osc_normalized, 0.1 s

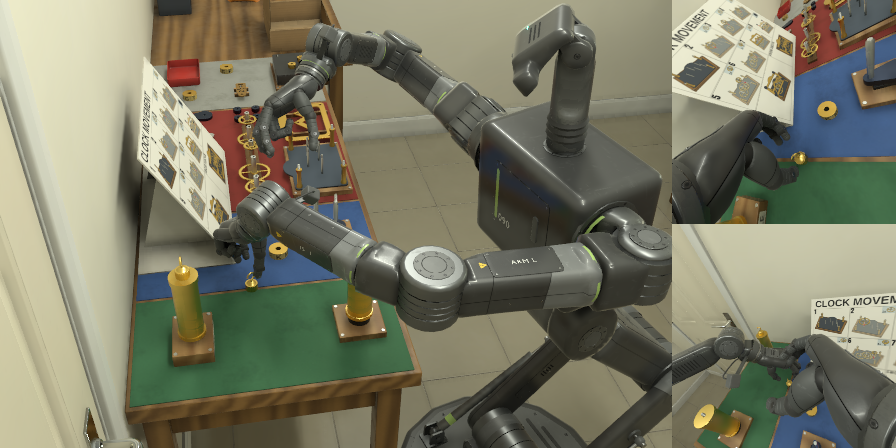R 414 -263 263, 15 75 -64, 98 -19 0, 62, tips 15 8 125, 24 85 126, 7 85 125, -10 40 66, -21 39 59. L 524 -212 64, 0 0 -100, -21 98 0, 42, tips 15 -19 124, 24 -75 126, 6 -75 125, -10 -40 66, -21 -39 60. Base. Camera 795 825 969, -31 -73 -61, -92 40 0

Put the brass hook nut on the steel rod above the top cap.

[0.000, 0.000, 0.000, 0.000, 0.000, 0.000, -0.30, 0.000, 0.000, 0.000, 0.000, 0.000, 0.000, 0.000, 0.000, 0.000, 0.000, 0.000, 0.000, 0.000, 0.000, 0.000, 0.000, 0.000, -0.043, 0.000, 0.000, 0.000, 0.25, 0.000, -0.025, 0.000, 0.000, 0.017, 0.000, 0.000, 0.006, 0.000, 0.000, 0.000, 0.000, -0.001, 0.000, -0.007, 0.000, 0.000, 0.000]
